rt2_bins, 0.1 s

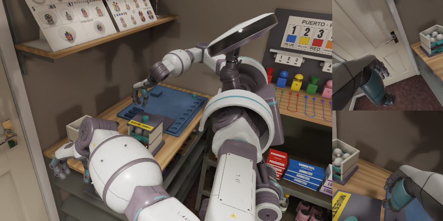R 576 -243 237, 0 0 -100, 91 -41 0, 28, tips 21 34 153, 34 82 155, 9 82 154. L 546 415 304, 1 0 -100, -100 0 -1, 60, tips 21 -18 153, 30 -98 155, 6 -98 155. Base. Camera 110 916 931, 22 -83 -51, -96 -29 5

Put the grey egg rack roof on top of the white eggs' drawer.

0 122 113 120 128 128 126 196 128 128 128 128 128 128 128 128 128 128 128 128 128 128 128 126 128 128 128 128 128 128 128 128 128 128 128 128
